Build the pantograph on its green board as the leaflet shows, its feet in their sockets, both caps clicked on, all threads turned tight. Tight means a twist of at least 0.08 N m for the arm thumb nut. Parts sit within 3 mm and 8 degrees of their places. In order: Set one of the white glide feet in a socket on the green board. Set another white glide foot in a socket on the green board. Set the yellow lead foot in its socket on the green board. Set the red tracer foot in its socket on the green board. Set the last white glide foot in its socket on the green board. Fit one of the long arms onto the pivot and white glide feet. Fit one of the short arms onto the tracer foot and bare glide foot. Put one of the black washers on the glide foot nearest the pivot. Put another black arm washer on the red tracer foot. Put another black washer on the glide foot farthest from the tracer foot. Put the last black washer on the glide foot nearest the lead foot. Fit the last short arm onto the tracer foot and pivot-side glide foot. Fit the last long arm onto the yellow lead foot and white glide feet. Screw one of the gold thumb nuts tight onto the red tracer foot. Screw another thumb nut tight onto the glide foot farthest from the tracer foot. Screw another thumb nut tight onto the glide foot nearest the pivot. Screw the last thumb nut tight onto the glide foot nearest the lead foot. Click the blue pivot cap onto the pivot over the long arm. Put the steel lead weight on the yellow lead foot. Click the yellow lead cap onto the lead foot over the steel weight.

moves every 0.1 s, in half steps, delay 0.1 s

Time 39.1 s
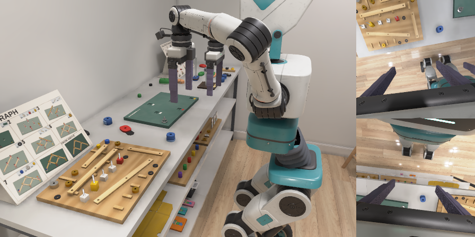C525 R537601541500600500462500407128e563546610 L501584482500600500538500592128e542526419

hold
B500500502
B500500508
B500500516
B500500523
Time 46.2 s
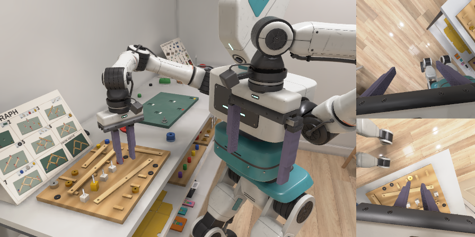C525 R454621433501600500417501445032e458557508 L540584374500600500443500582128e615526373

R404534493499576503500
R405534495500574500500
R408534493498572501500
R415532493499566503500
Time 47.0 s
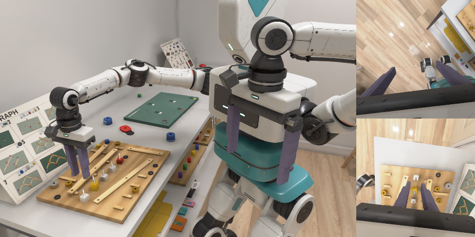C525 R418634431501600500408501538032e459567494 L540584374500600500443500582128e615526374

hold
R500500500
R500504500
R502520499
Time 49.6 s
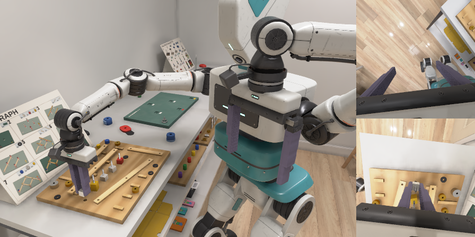C525 R418648430500600500408500539021e458574494 L540584374500600500443500582128e615526373

R502452499e509472495
R500476500
hold
hold
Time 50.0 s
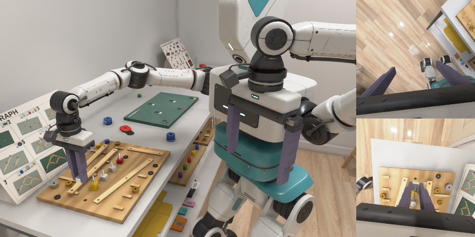C525 R418636430500600500408500539021e459568493 L540584374500600500443500582128e615526373

hold
R505500529
R512500562
R515500595
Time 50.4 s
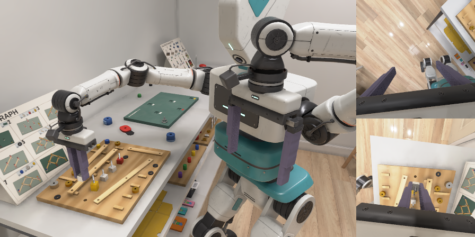C525 R419636435499600500408499539021e458567496 L540584374500600500443500582128e615526373

R520500615
R523498625
R524498627
R523500625
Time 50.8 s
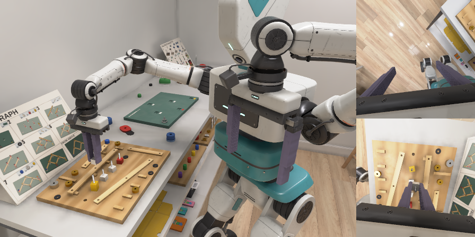C525 R423636460499600499408499539021e455563524 L540584374500600500443500582128e615526373

R521500626
R524500627e536514615
R524500627
R526500626
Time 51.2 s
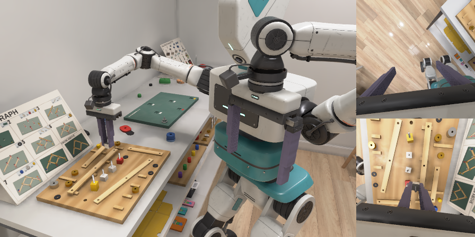C525 R428636487499600499408500539021e461566552 L540584374500600500443500582128e615526373

R526500626
R526500626
R529500627
R529500627503502498500
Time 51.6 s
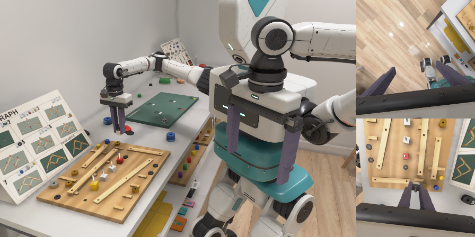C525 R434636514499600499408500539021e474576575 L540584374500600500443500582128e615526373

R530500626
R532500625
R535500625
R535500625e588534537
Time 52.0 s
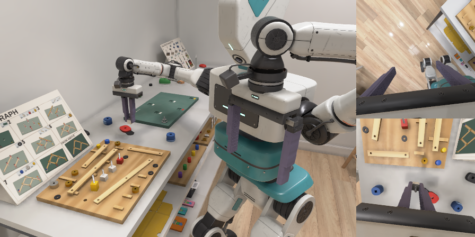C525 R441636541499600499408500539021e491592588 L540584374500600500443500582128e615526373

R538502626e592502535
R538500626e598482534
R539498625e594466527
R539498625e594450520
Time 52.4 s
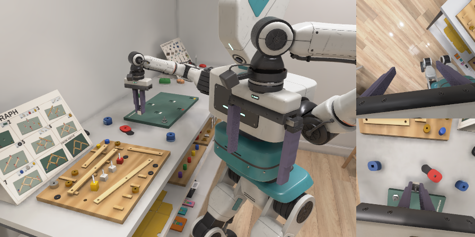C525 R450637567500600499408500539021e512596596 L540584374500600500443500582128e615526373

R538500623e586438513
R537504622500502500500e574438504
R538510619e557466499
R533526610e543494498
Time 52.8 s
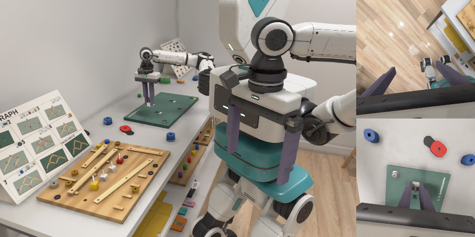C525 R458637594500600499408501540021e530584599 L540584374500600500443500582128e615527373

R531544598503500501500
R521544569
R512536537
R504520516
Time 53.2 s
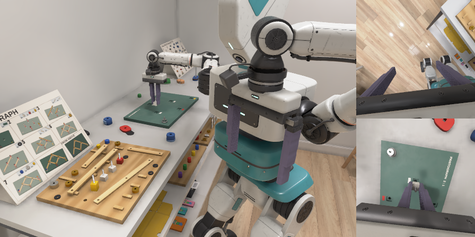C525 R464646612500600500408500540021e537583599 L540584374500600500443500582128e615526373

hold
hold
hold
R499510494
R498520492
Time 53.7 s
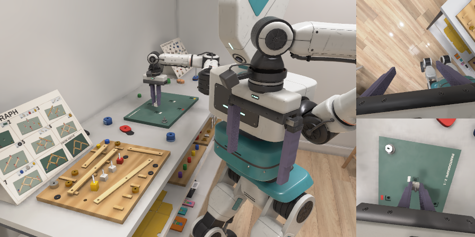C525 R464647614500600500408500540021e538584598 L540584374500600500443500582128e615526373

R498524492
R499524494
R498526497e500512500
R499528498e500514500 Le499504503
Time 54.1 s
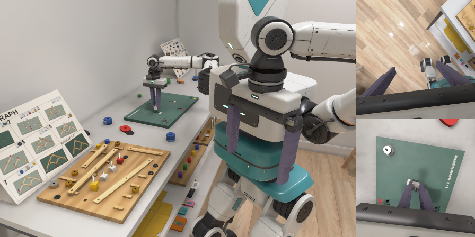C525 R464652612500600500408500540021e538585598 L540584374500600500443500582128e615526373

R500524500e500508500
R500520500e500506500 Le500498500
R500512500
hold
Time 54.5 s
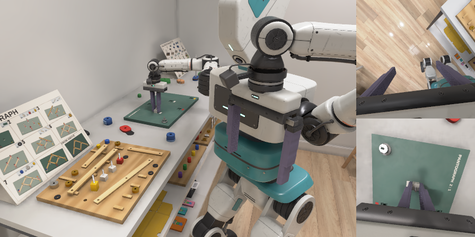C525 R464657612500600500408500540021e538587598 L540584374500600500443500582128e615526374

hold
hold
R499502498500500500511
hold
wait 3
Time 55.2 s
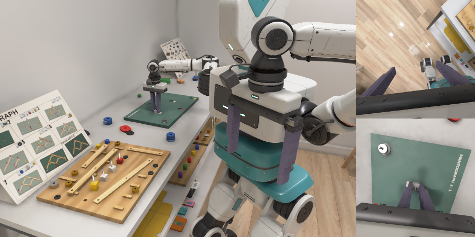C525 R464658612500600501408500540021e538587598 L540584374500600500443500582128e615526374

hold
R500496500
R501474502
R500448500
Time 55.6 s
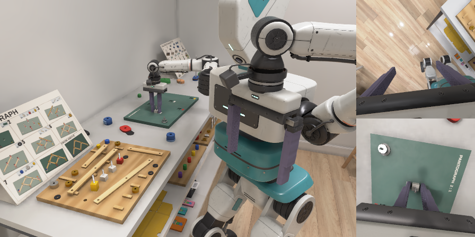C525 R464658612500600500408500540032e538587598 L540584374500600500443500582128e615526374

R499424494e498484501
R495416482500498500500
R479432447
R465454411499496498500
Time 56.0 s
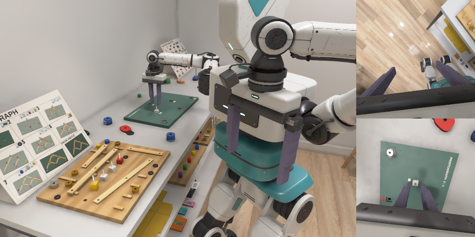C525 R463643610499600500408499540032e537583599 L540584374500600500443500582128e615526374

R459476388e453494502
R457494380e443502501
R456500378500498500500e435506498
R454500379498496501500
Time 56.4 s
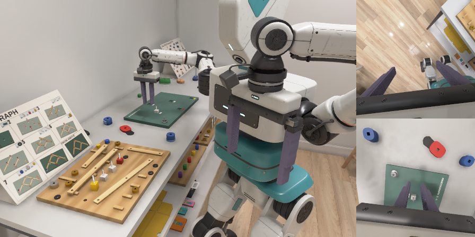C525 R455636588500600501408500538032e528582599 L540584374500600500443500582128e615526374

R456500378
R458500379497498499500
R462500377498496501500
R463502376
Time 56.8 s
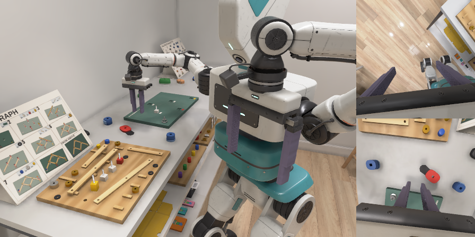C525 R445636561500600501407500536032e510581596 L540584374500600500443500582128e615526374

R466500376498498501500
R468500375500496500500
R471500373
R476500373498498501500
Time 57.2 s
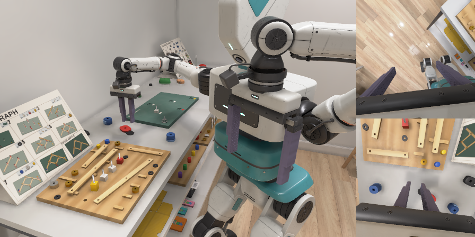C525 R437636533500600501406500534032e488582587 L540584374500600500443500582128e615526374

R479500374498498501500
R483500374498496501500e421504414 Le498500501
R485500373
R485498373498498501500
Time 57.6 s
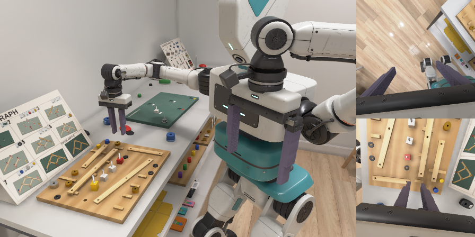C525 R433637505500600501405500532032e468585569 L540584374500600500443500582128e615526374

R488502373
R488504373498496501500
R487510376
R486514386
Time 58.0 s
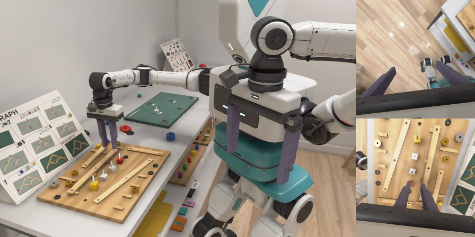C525 R430637477501600501405500530032e456586545 L540584374500600500443500582128e615526374

R487516417498498501500
R492516449
R494510478
R496504493
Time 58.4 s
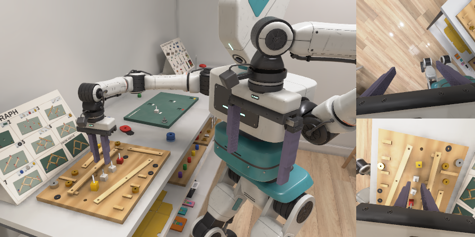C525 R428640458501600501404501529032e452586527 L540584374500600500443500582128e615526374

hold
hold
R501524502
R501548502
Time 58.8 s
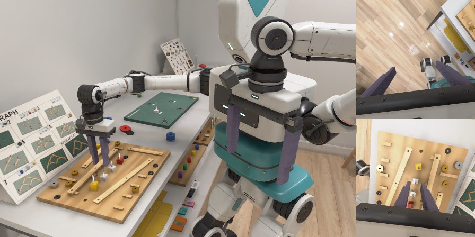C525 R427641457500600500404500529032e452587527 L540584374500600500443500582128e615526374

R499560503
R500558500
R502546499
R500532500
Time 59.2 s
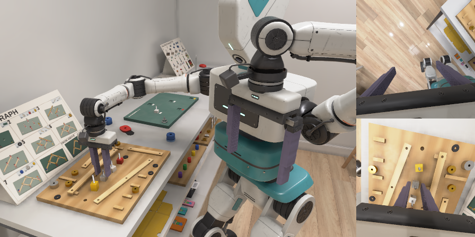C525 R427654458501600500404501529032e452592528 L540584374500600500443500582128e615526374

hold
R500504500
hold
R500500500500500500468
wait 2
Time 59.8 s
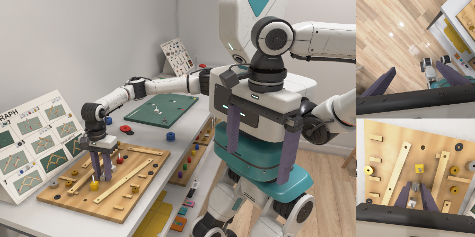C525 R427656458500600500404500529032e453593528 L540584374500600500443500582128e615526374

hold
hold
hold
R500490500
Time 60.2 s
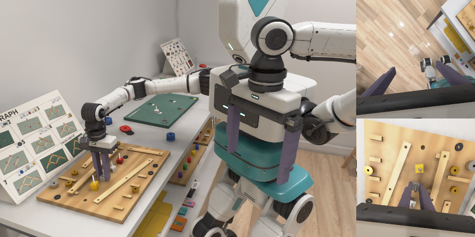C525 R427656458500600500404500529021e453593528 L540584374500600500443500582128e615526374

R500472500
R500446500
R500422500
R500420500
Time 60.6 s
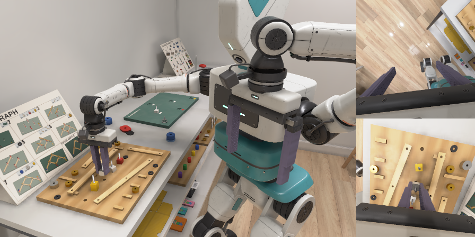C525 R427648458500600500404500529021e452591528 L540584374500600500443500582128e615526374

R502440499
R500466500
R500486500
hold
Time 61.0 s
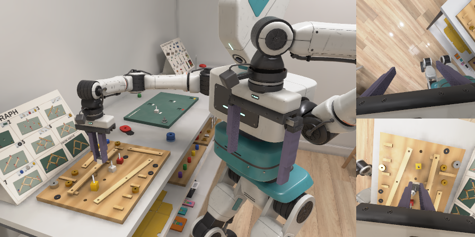C525 R427637458500600500404500529021e452586527 L540584374500600500443500582128e615526374

hold
hold
R503500530e501494534
R506500563500502500500
R511500595
